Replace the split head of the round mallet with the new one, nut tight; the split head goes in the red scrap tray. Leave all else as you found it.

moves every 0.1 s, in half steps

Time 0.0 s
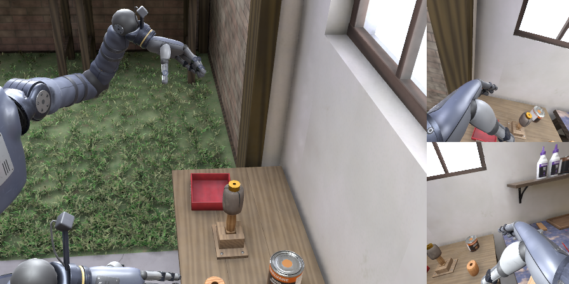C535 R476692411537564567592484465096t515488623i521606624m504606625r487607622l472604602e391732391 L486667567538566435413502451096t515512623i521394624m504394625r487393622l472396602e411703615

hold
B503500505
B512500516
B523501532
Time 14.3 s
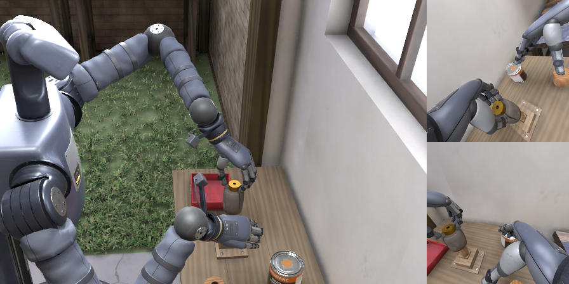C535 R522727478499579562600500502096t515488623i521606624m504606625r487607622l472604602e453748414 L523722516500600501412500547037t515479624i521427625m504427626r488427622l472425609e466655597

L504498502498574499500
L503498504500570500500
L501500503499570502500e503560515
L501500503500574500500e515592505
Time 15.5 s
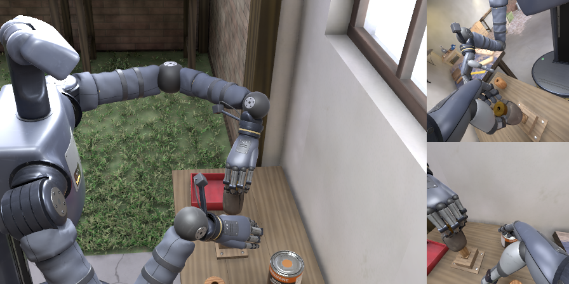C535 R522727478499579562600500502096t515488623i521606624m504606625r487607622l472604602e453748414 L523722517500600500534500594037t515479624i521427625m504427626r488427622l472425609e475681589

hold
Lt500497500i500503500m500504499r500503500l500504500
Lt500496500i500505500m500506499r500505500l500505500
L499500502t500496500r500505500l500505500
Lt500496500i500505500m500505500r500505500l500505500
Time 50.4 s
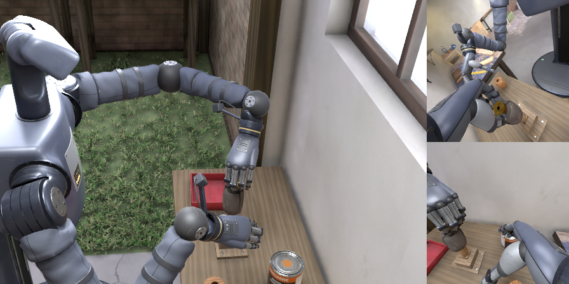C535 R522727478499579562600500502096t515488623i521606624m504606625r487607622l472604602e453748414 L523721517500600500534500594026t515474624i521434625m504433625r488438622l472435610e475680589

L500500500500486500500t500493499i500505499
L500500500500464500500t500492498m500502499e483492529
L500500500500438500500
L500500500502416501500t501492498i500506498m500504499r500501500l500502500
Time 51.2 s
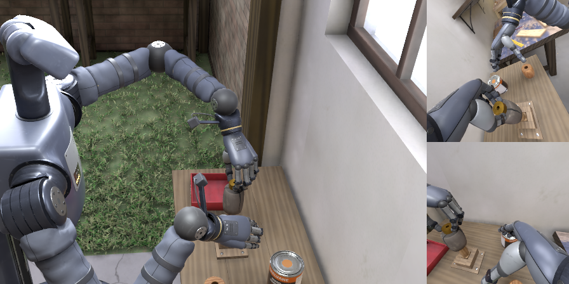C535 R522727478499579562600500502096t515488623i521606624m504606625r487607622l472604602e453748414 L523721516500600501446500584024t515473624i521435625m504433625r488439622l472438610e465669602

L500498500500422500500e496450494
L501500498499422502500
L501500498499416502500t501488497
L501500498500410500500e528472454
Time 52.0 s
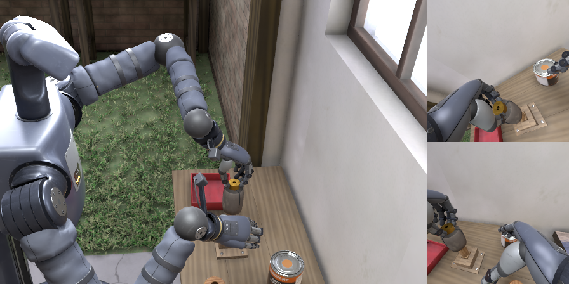C535 R522727478499579562600500502096t515488623i521606624m504606625r487607622l472604602e453748414 L524721516500600499406500467024t515473624i521434625m504433625r488439622l472438610e475657584

L500500500501392503500e538500407
L500500500501394503500
L500502500501394503500e522492413
L498502499501394503500e511472412
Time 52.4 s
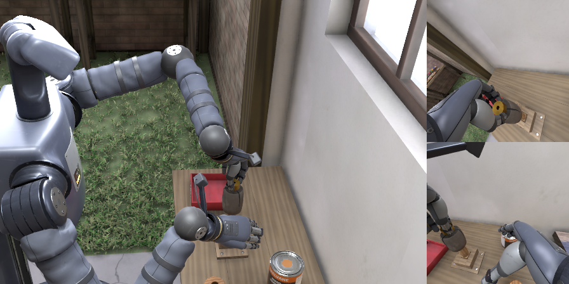C535 R522727478499579562600500502096t515488623i521606624m504606625r487607622l472604602e453748414 L524721516500600499459500409024t515473624i521435625m504433625r488439622l472438610e481656565

L498500499502410501500e503470423
L498500499502434501500e500478444
L499500502500460500500m500505498e498484468
hold
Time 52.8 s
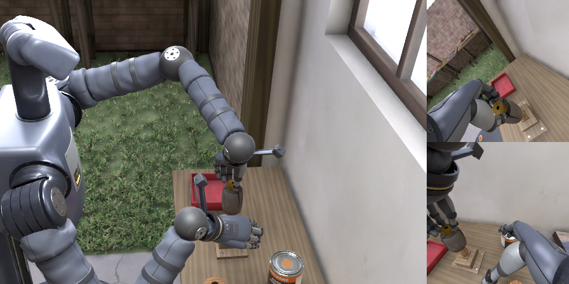C535 R522727478499579562600500502096t515488623i521606624m504606625r487607622l472604602e453748414 L524721517500600501510501400024t515473624i521435625m504433625r488439622l472438610e482651553

L500500500
hold
hold
L500494500
L500486500
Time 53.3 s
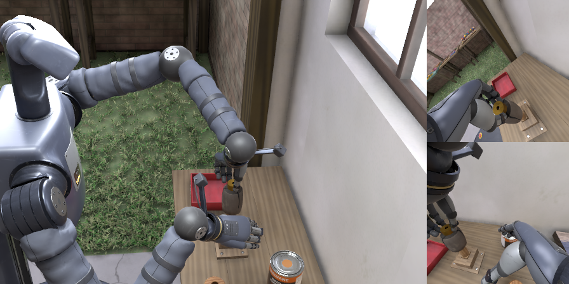C535 R522727478499579562600500502096t515488623i521606624m504606625r487607622l472604602e453748414 L524720517500600500511500401024t515473624i521435625m504433625r488439622l472438610e482651553

L500480500
L500480500
L500486500
hold
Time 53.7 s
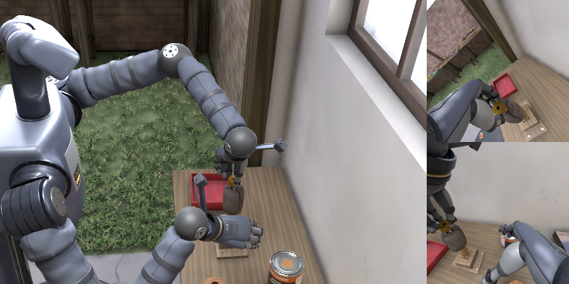C535 R522727478499579562600500502096t515488623i521606624m504606625r487607622l472604602e453748414 L524717516500600500511500401024t515473624i521435625m504433625r488439622l472438610e481649553

hold
Rt500501501i500499501m500498500r500498500l500499501 L500478504500498500500e490476497
R498498504t500510501i500490501m500490500r500490500l500493504 L500456509e484458496
R498490521500504500500t500511501i500491501m500488500r500488500l500492504 L502434523500496500500e478454511
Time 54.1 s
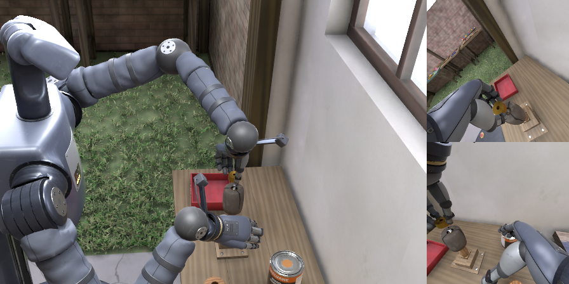C535 R522727479499579562600500502096t515491624i521602625m504604625r488604622l472603603e453748415 L524712517500600500512500401024t515473624i521435625m504433625r488439622l472438610e479645552

R498480544497510501500t500508501m500490500l500492504 L501422541e477458528
R499468569496518500500t500504500i500496500l500497501 L505420561499494502500t500489498m501505498e471452535
R496456588496524500500t500509501i500495501l500498501e563474570 L505424570499494502500e466446532
R496456597496526500500t500502500i500498500e578454558 L505428574500494500500e468456537
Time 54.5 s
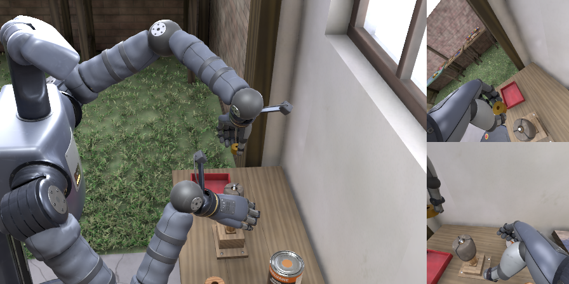C535 R521721492506580560599500489078t515500624i521594626m504594625r487595622l472595607e463746426 L525696529500600500516500401024t515473624i521435625m504433625r488439622l472438610e473634559

R497470595495526502500e581442544 L505430574501494498500e472468542
R501504577496520500500e557454520 L506434572501494498500e474476538
R505534556498512499500t500498500e530474495 L507438566500494500500e478480529
R506550537e514484478 L505450547
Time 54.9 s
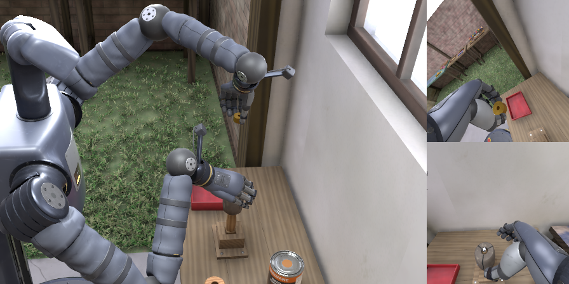C535 R522721509515582555597499474078t515501624i521594625m504594625r487595622l472595607e475736431 L526681545500600499520499402024t514473625i521435625m504434625r488439622l472438610e467628567

R507552526e504494479 L501464530502498501500
R505546521e493506492 L500482513
R504538518e488510501
R503530515
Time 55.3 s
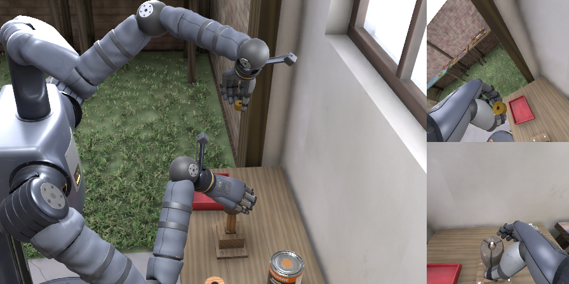C535 R523731515515582555597500474078t515500625i521594625m504594625r487595622l472595607e475736429 L527676549500600500521500402024t514473625i521435625m504434625r488439622l472438610e466627569

R503526513 L500500500
R501516507
hold
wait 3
Rt500504500i500495500m500495500r500495500l501496502
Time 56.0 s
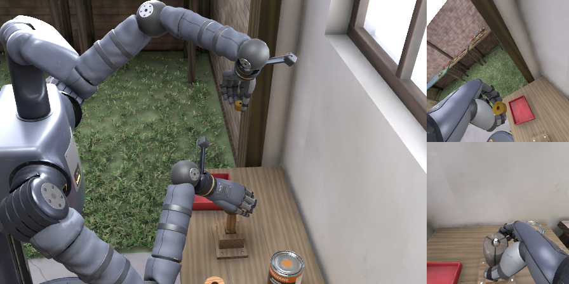C535 R524734516515582556597500474078t515500625i521594625m504594625r487595622l472595607e473738429 L527677549500600500521500402024t514473625i521435625m504434625r488439622l472438610e466627569

hold
Rt500504500i500495500m500495500r500495500
Rt500504500i500495500m500495500r500495500l500493501
Rt500504500i500495500m500495500r500495500
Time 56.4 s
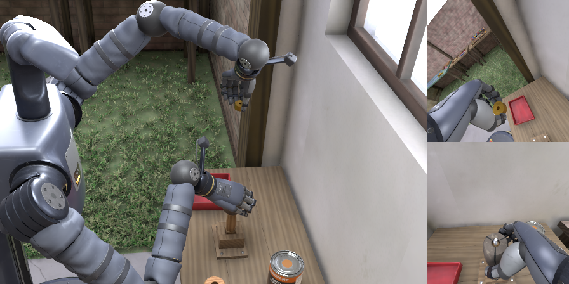C535 R524734516515582556597500474068t515504625i521588625m504588625r488589622l473589609e473738429 L527677549500600500521500402024t514473625i521435625m504434625r488439622l472438610e466627569

Rt500504500i500495500m500495500r500495500l500494500
Rt500504500i500495500m500495500r500495500l500496500
Rt500504500i500495500m500495500r500495500l500496500
Rt500504500i500495500m500495500r500495500l500495500
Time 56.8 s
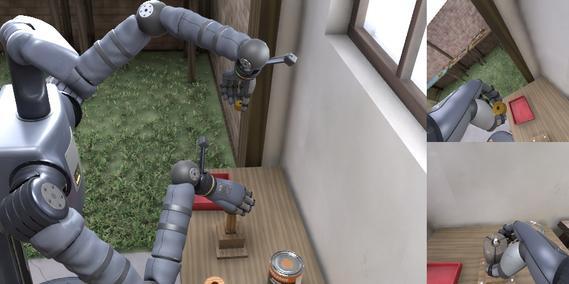C535 R524734516515582556597500474057t515509625i521581625m504582625r488582622l473582609e473738429 L527677549500600500521500402024t514473625i521435625m504433625r488439622l472438610e466627569

Rt500504500i500495500m500495500r500495500l500496500
Rt500499500i500495500m500499500r500495500l500496500
Rt500504500i500499500r500495500
Rt500511499i500496499m500498499 Lt501488497i500506499
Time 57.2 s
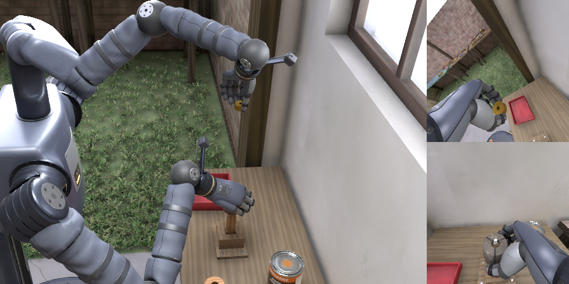C535 R524734516515582556597500474055t515509625i521578626m504580626r488576622l473577609e473738429 L527677549500600500521500402024t514473625i521435625m504434625r488439622l472438610e466627569

Rt501519498i500494499m500496499
R500492500t501518498i500492499m500495499
R500478500t501518498i500489499m500493499r500498500l500498500
R500462500500500500500m500492499r500497500e523478507
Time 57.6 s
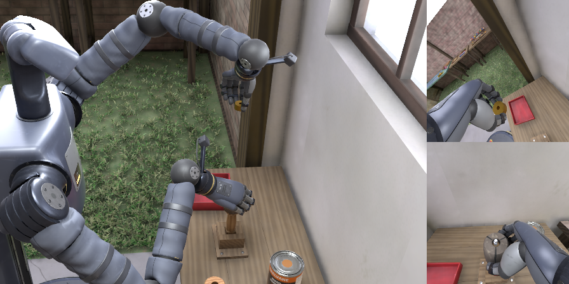C535 R524732516515582555597500474052t515512624i521579625m504580625r488574622l473576609e474737430 L527677549500600500521500402024t514473624i521435625m504433625r488439622l472438610e466627569

R500450500l500498500e536464500
R498440499t502518498e540458505
R498430499e539454511
R500422500e546442507
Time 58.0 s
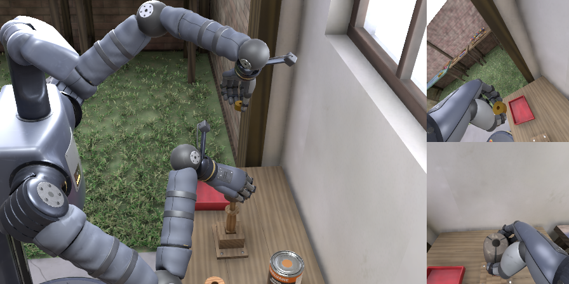C535 R524720516515582555597500474052t515512624i521578626m504579626r488572622l473574609e482729431 L527677549500600500521500402024t514473624i521435625m504433625r488439622l472438610e466627569

R500420500e546434506
R495428509e545432509
R490442529500498500500e541428516
R486470554500496500500e536432523
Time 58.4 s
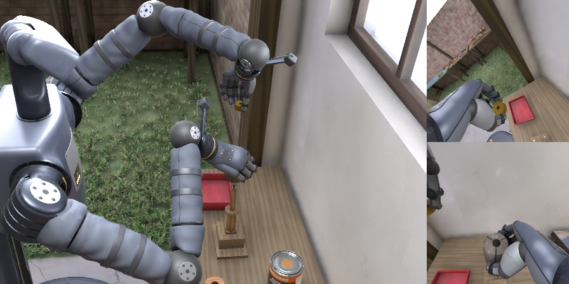C535 R523705519515582555597500475052t515512624i521578626m504579626r488572622l473574609e492714433 L527677549500600500521500402024t514473624i521435625m504433625r488439622l472438610e466627569

R482506576500496500500e527440531
R478534587500496500500e514464543
R475550588500494500500e499494555
R476562587502494501500e488518559
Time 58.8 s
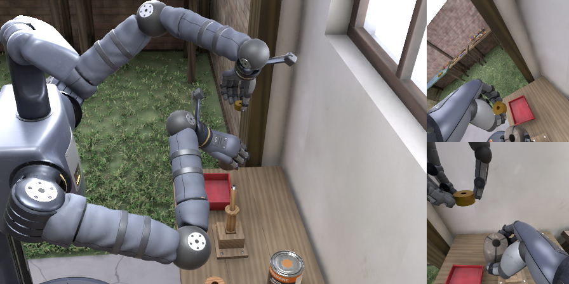C535 R519711537513582555598500478052t515512624i521578626m504579626r488572622l473574609e495706443 L527677549500600500521500402024t514473624i521435625m504433625r488439622l472438610e466627568

R478570583502494501500e481528555
R478574579500492500500e480526553
R477576576500492500500e488504546
R479580572501494498500e500478540
